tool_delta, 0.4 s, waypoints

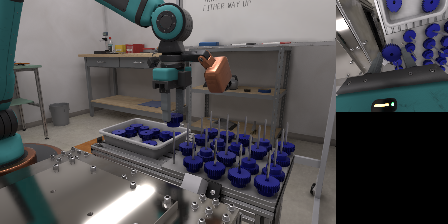R 13 155 579, 0 100 0, 58 0 81, 50. Camera 300, 0 25 97, 100 1 0

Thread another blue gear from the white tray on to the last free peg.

R499500515500500500490
